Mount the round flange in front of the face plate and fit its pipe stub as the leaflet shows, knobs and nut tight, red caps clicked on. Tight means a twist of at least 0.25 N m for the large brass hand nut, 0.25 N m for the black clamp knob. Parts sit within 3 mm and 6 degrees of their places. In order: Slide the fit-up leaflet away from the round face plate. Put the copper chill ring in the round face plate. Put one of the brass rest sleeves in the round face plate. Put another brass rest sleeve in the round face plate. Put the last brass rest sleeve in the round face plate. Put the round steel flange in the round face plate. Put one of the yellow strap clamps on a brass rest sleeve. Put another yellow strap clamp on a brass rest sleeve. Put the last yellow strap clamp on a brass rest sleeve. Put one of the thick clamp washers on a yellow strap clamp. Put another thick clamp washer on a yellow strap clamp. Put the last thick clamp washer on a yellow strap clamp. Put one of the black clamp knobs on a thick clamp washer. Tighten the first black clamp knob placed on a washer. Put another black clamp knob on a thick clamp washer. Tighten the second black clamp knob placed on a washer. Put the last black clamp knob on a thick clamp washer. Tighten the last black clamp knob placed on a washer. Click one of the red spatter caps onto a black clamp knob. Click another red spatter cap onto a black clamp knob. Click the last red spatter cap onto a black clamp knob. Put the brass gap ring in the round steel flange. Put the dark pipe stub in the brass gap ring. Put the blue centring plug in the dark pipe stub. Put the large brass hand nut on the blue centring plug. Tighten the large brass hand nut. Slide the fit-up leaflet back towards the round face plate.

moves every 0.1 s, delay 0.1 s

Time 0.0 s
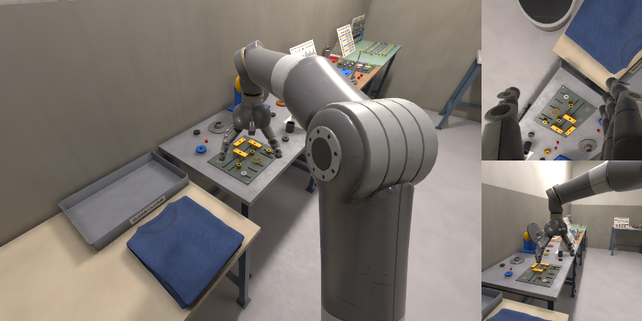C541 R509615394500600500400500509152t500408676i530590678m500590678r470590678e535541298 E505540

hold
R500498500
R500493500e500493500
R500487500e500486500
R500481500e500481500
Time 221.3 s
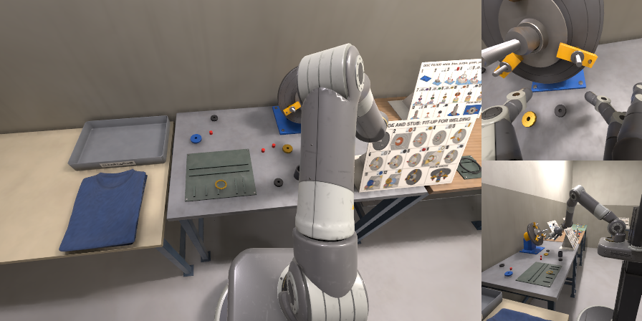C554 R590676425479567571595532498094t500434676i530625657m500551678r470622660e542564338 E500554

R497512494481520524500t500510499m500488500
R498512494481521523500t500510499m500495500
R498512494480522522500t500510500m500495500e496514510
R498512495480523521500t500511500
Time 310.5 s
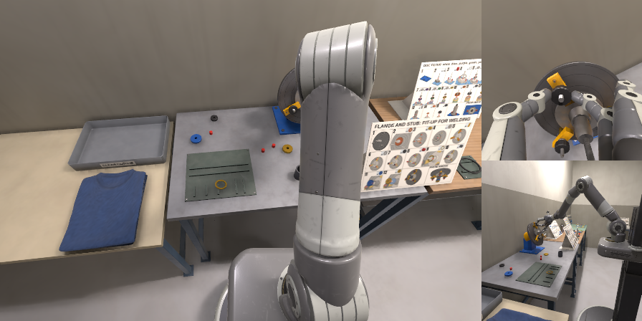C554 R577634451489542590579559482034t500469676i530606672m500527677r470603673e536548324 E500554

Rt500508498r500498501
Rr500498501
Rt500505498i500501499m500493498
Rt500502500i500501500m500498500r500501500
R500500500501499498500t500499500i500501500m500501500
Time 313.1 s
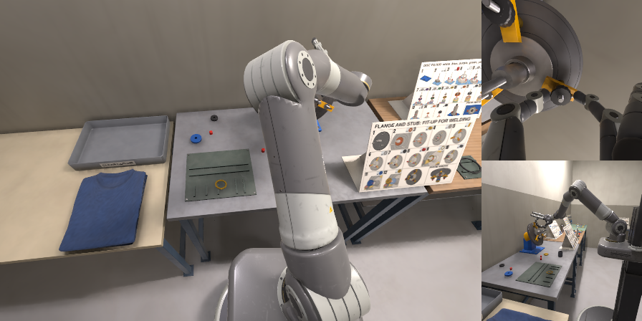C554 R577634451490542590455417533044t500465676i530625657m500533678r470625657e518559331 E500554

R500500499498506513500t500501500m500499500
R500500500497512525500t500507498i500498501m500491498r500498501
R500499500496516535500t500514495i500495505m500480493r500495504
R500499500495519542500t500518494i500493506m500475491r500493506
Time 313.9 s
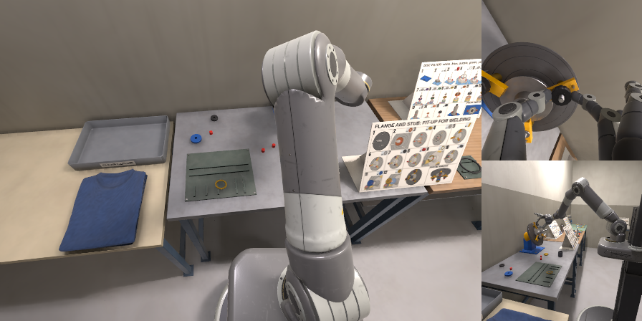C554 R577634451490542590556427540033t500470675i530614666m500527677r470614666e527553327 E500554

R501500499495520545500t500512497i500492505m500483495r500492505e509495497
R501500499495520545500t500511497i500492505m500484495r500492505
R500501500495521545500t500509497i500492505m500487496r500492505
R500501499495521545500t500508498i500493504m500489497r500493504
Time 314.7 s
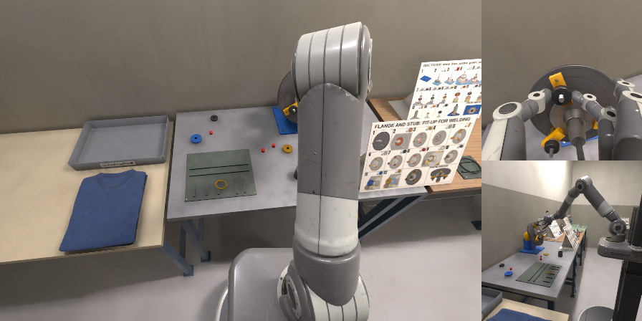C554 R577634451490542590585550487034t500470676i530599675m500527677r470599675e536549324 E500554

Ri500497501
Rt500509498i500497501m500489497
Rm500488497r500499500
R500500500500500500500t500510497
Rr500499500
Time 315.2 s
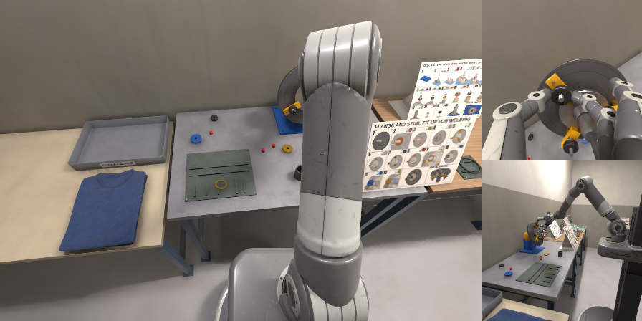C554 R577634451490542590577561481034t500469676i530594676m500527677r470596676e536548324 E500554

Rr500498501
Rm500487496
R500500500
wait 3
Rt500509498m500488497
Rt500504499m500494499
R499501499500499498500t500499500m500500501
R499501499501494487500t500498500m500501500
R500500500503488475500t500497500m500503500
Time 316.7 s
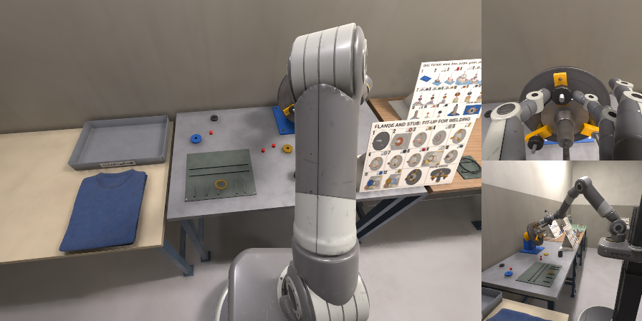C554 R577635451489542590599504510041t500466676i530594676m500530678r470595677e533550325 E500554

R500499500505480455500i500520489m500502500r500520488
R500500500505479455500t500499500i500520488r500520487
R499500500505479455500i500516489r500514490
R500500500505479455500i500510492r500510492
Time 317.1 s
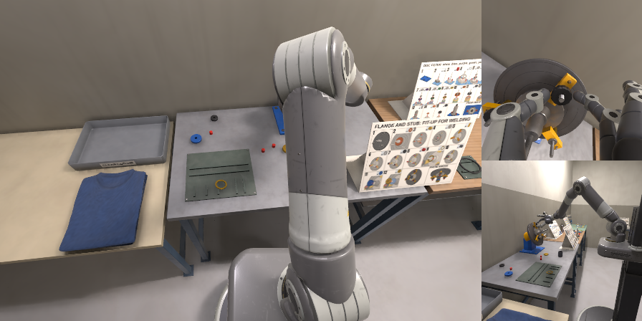C554 R577634451490542590564434538043t500466676i530618663m500532678r470618663e527553327 E500554

R500500500505479455500i500506495r500507495e486510506
R499499500505479456500i500503497
R499500500505479456500
R500500500505481458500
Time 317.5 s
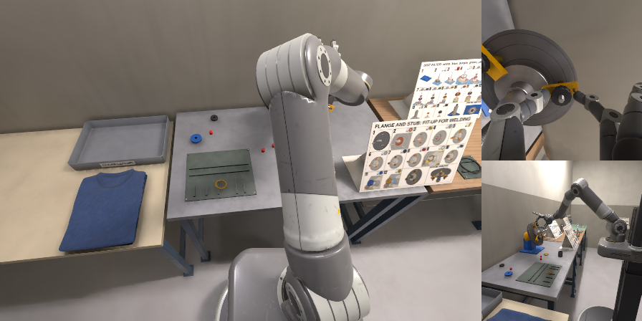C554 R577634451489542590493409542044t500465676i530622659m500532678r470624657e521557330 E500554

R500500500505483462500i500504496
R500500500503490477500i500503497
hold
R501500499500500500500
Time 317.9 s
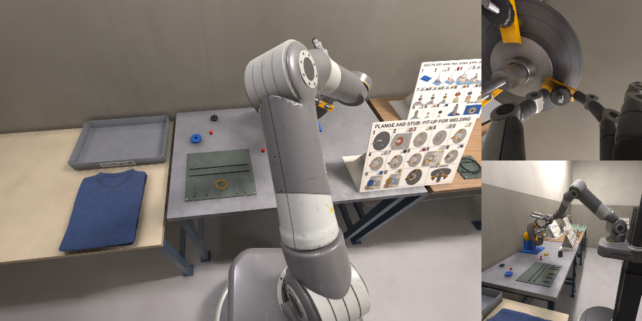C554 R577634451490542590454417533044t500465676i530620661m500532678r470624657e518559331 E500554

Ri500503497
R500500500t500504500i500505495m500496500
Rt500504499i500505496m500495499
R500500500500501503500t500513496i500502498m500481494r500496504
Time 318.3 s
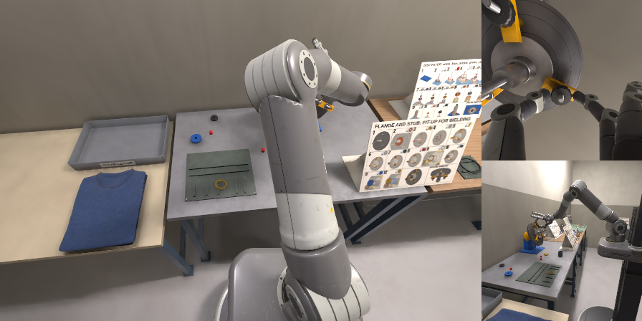C554 R577634451490542590455417533039t500467676i530620661m500529678r470624657e518559331 E500554

R500500500499506513500t500503499i500505496m500496499r500500499
R500499500497511525500t500511497i500501499m500485495r500497503
R500499499496516535500t500517495i500498502m500474491r500492506
R501500500495520542500t500518494i500493505m500474490r500492506
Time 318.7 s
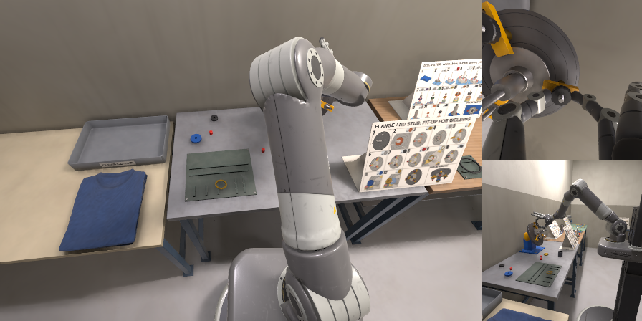C554 R577634451489542590492409541033t500470675i530619662m500526677r470621660e521557330 E500554

R501500500495521545500t500518495i500492506m500475491r500490508
R501500499495521545500t500516496i500492505m500477493r500496503
R501500499495520545500t500514496i500492505m500479493r500498501e510493496
R501500500495520545500t500512497i500492505m500481494
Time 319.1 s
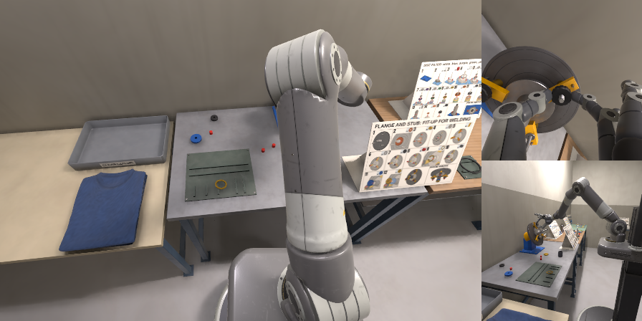C554 R577634451490542590556427540033t500470675i530610668m500526677r470610669e525554328 E500554

R501500500495521545500t500509497i500492505m500485495r500498501
R500501499495521545500t500508498i500493504m500487497r500495503
R500501500495520545500t500507498m500490497r500494503
R500501500494520545500t500506498i500497501
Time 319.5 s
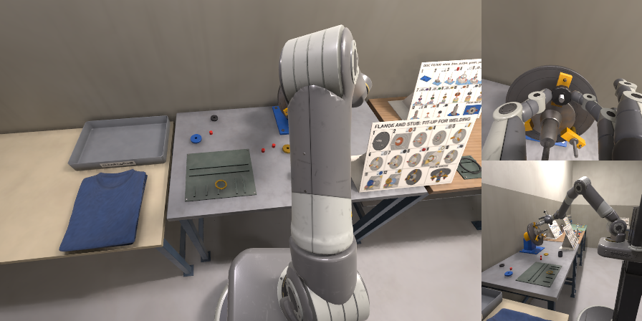C554 R577634451490541590599495514033t500470675i530600674m500527677r470604672e532551326 E500554

R500501500494520545500t500505499i500497501m500491498r500496502
R500501499495520542500i500497501r500495502
R499501499496517537500t500507498i500496501m500490497r500495502
R499501500498510523500i500497501r500496502
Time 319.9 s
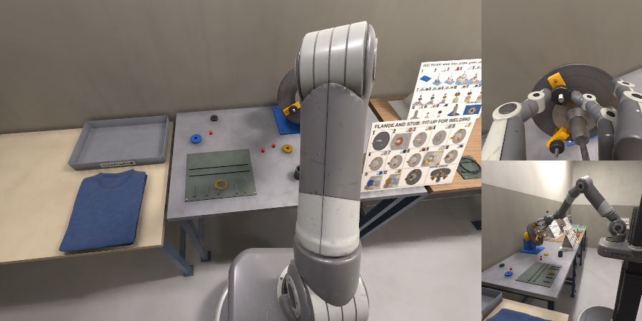C554 R577634451490542590582555484034t500469676i530596676m500526677r470598675e536548324 E500554

R499500500499503508500t500507498m500492497r500497501
Rt500506498m500492498
hold
Rm500493498
Rt500502500m500497500
R499500500500499498500t500499500m500501500r500501500
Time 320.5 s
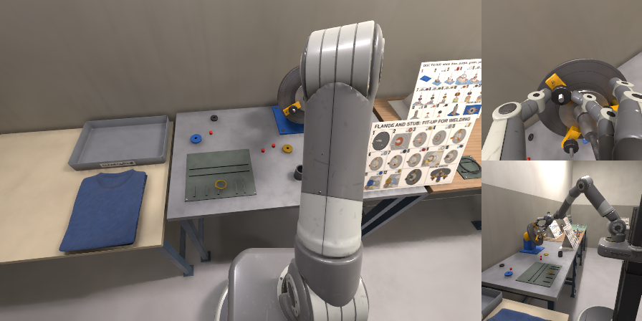C554 R577634451489542590577561481034t500469675i530595676m500527677r470595676e537548323 E500554

R499500500501494487500t500498500m500502500
R500500500503488474500t500497500m500503500
R500500501505483464500
R500499501505480458500
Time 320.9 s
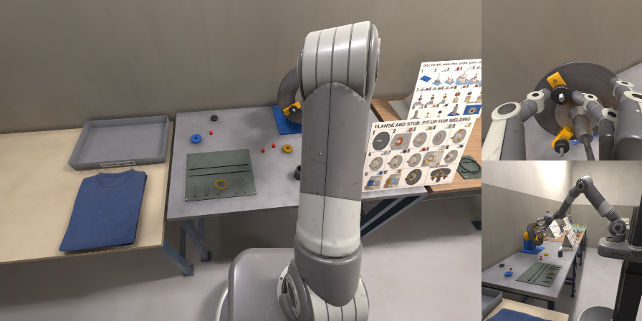C554 R577635451490542590592538493040t500467676i530595676m500530678r470596676e535549324 E500554

R500499500505479455500e486506506
R500500500505479455500i500513494m500501500r500512494
R500500500505479455500i500517491m500502500r500517491
R500500500505479455500i500517490r500516490
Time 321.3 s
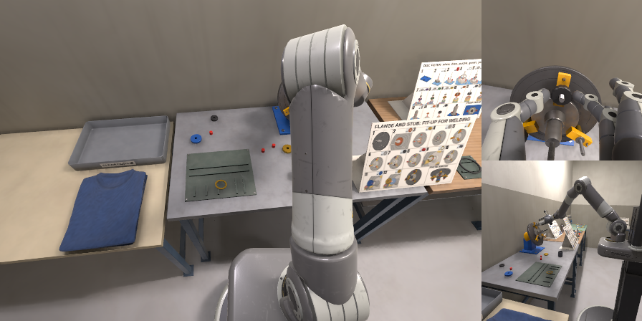C554 R577634451489542590595479521041t500466676i530598675m500531678r470599675e530551326 E500554

R500499500506480455500i500516489r500513491
R499500500506480455500i500513490r500511491
R499500500505479455500i500509493r500510492
R500500500505479456500i500505496
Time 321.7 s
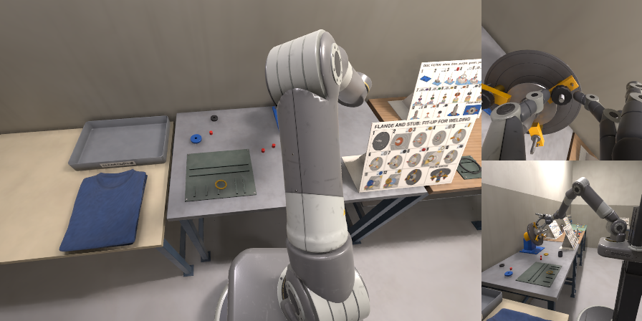C554 R577634451490542590548423541043t500466676i530619662m500532678r470618663e525554328 E500554

R500500500505480456500
R500500500505481458500
R499500500504483463500i500501499
R500500500502490477500
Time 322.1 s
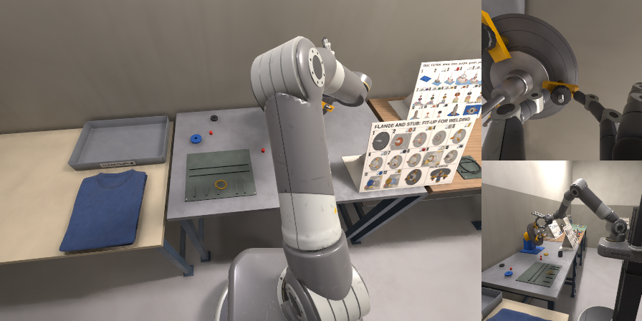C554 R577634451489542590468413537043t500466676i530623658m500532678r470625657e519559331 E500554

R500500500501497492500
hold
R501500500500500501500
hold
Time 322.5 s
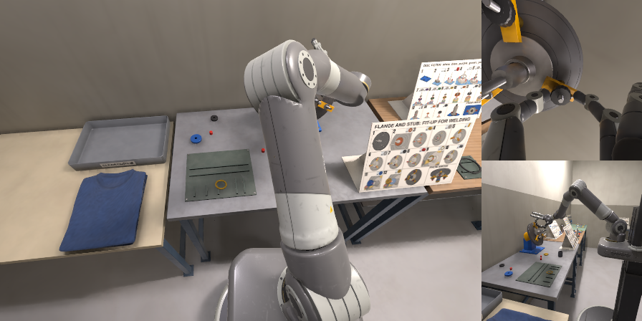C554 R577634451490542590454417533043t500466676i530623658m500532678r470625657e518559331 E500554

R500500500
Rt500504500m500497500
Rt500504499i500501499m500495499
R500500500500501503500t500513497i500498502m500481495r500497503
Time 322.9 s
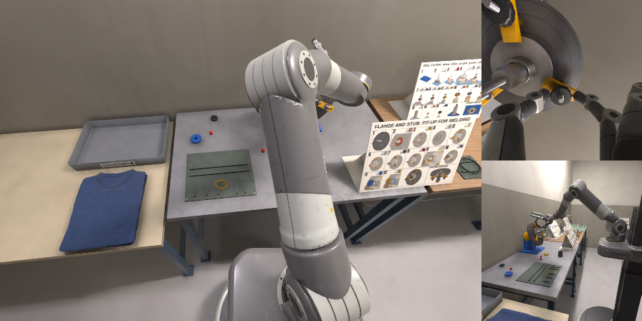C554 R577634451489542590455417533042t500466676i530623658m500532678r470625657e518559331 E500554

R500500500499506513500t500522492i500495504m500467487r500494505
R500499500497512525500t500524491i500491507m500467485r500491508
R501499499496516535500t500517494i500490508m500476491r500492506
R501499499495519542500t500513496i500493505m500482494r500492506
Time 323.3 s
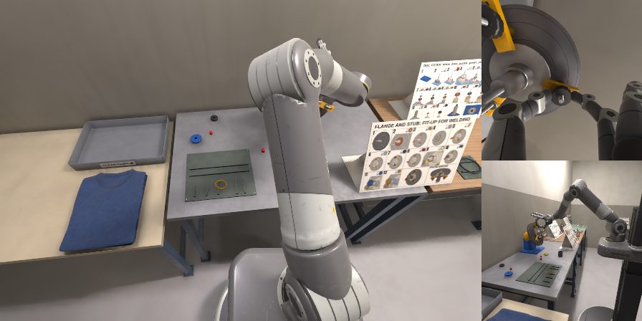C554 R577634451490542590484410540032t500470675i530613667m500526676r470617663e521557330 E500554

R501499499495521545500t500512497m500484495r500492506
R501500499495521545500t500511497m500484495r500492505e510494495
R501500499495521545500i500498501m500485495r500493504
R501500499495521545500t500510497i500497502m500486495
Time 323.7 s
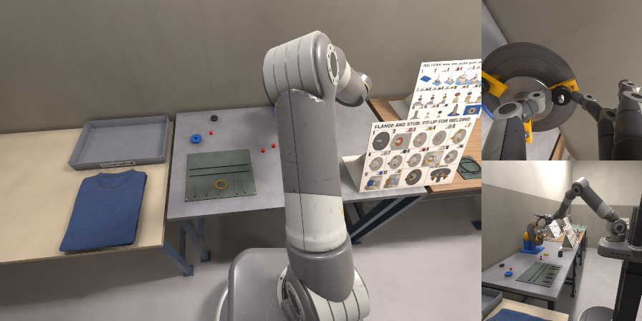C554 R577634451490542590556427540033t500470675i530608670m500526677r470607671e526553328 E500554

R500500499495520545500t500509497i500496502m500487496r500494503
R500501499495520545500r500494503
R500501499494521545500i500498501r500494503
R500501499494520545500t500512497i500496502m500483495r500495502
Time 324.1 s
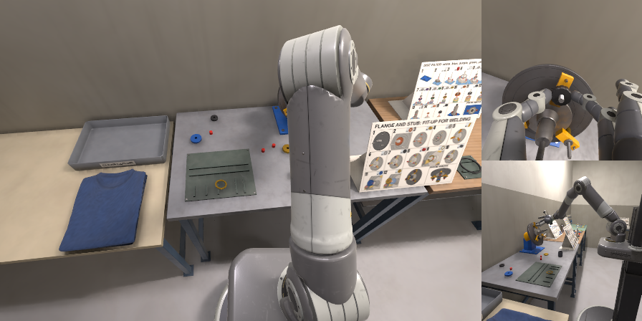C554 R577634451490541590598486517033t500470675i530604672m500527677r470600674e532550325 E500554

R500501499495520544500r500495502
R500501499495520543500
R499501499496517538500i500497501m500484496
R499501499497510522500t500511497i500497501m500486496
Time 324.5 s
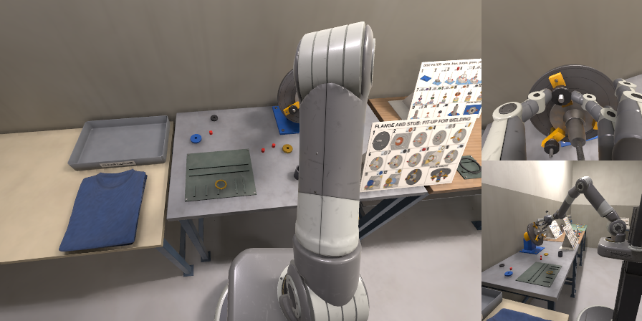C554 R577634451490542590585550486033t500470675i530600674m500526677r470595676e537548324 E500554

R499500499499503507500t500510497i500497501m500487496
R499500499500500501500t500509498i500496501m500489497
Rt500508498i500497501m500490497
hold
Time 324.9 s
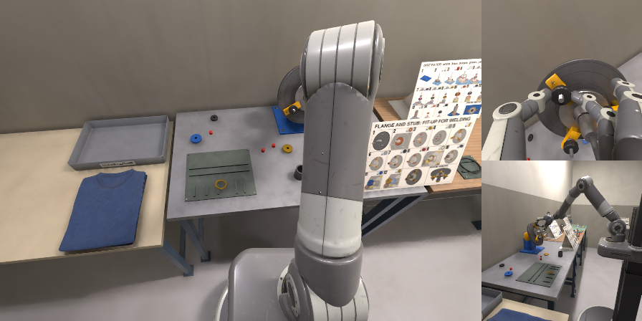C554 R577634451490542590577561481034t500470676i530595676m500527677r470595676e537548323 E500554

Rt500506498m500493498
Rt500502500m500497500
R500501499500499498500t500499500m500501500
R500501500501494487500t500498500m500502500
R500500500503488474500t500497500m500503500
R500499501504483464500
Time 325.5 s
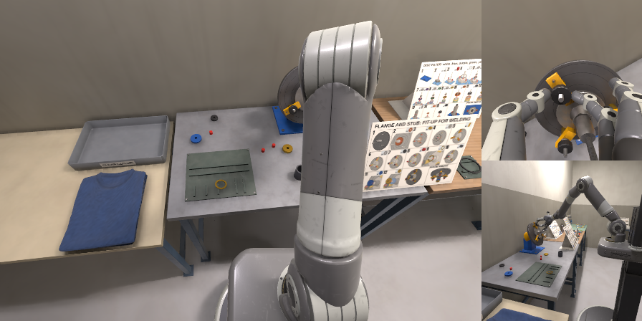C554 R577634451490542590589544489039t500467676i530595676m500529678r470595676e536549324 E500554

R500499501505480458500e487506506
R500500500505479455500i500510495m500501500r500510495
R499500500505479455500i500517491m500502500r500519489
R500499500505479455500i500517490r500520488
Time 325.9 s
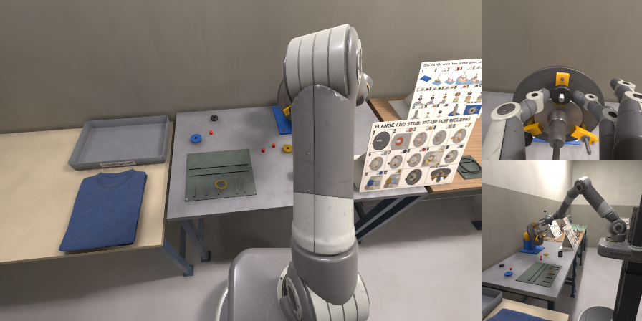C554 R577634451490542590595479521042t500466676i530603672m500531678r470604671e530551326 E500554

R500500500505479455500i500516490r500518488
R499500501505479455500i500513491r500511492
R499499500506479456500i500510492r500507494
R500500500505479456500
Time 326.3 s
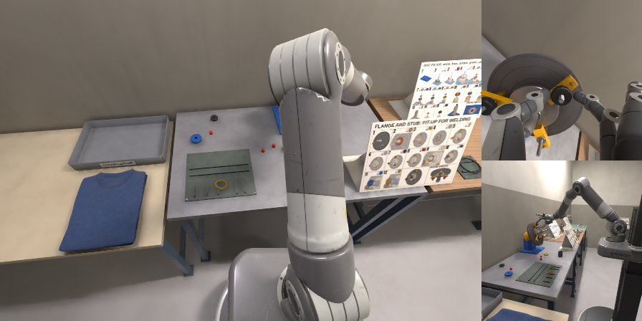C554 R577634451489542590548423541043t500466676i530622660m500532678r470621660e526554328 E500554

R500500500505479455500i500503497r500505496
R500500500505480455500i500504496e484510506
R499500500505481458500r500504496
R499500500505483463500r500501499
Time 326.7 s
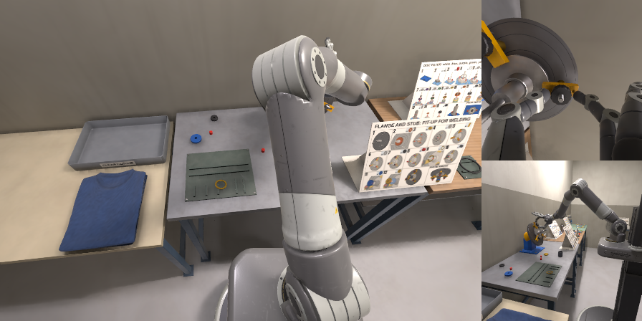C554 R577634451489542590476411539043t500466676i530622660m500532678r470625657e519558331 E500554

R501500500503490478500i500505496
R500500500501497493500
Ri500502498
R500500499
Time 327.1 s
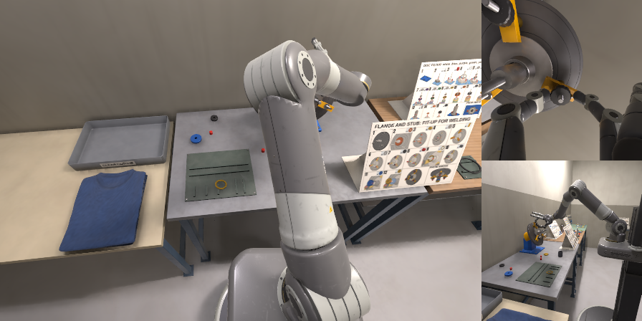C554 R577634451490542590455417533043t500466676i530625657m500532678r470625657e518560331 E500554

Rt500504500m500497500
Rt500504499i500499501m500495499r500499501
R500500500499501503500t500513496i500495504m500481494r500495504
R500500500498506513500t500523492i500493506m500468487r500493506
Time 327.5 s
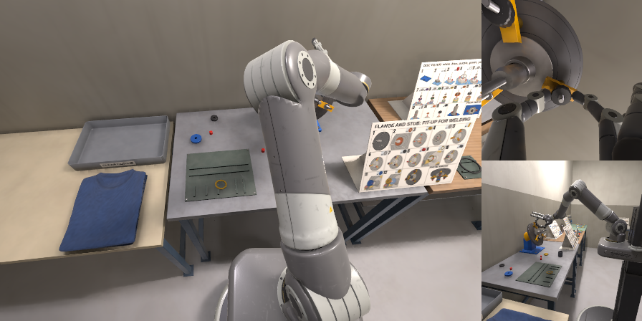C554 R577634451490542590457416534035t500469675i530623658m500527677r470623658e518559331 E500554

R501499500497511525500t500524492i500492506m500468487r500493506
R501499500496516535500t500518494i500492506m500475491r500492506
R501499500496520542500t500516495i500492506m500478493r500492506
R501499499495521544500t500515496i500492505m500479494r500492506
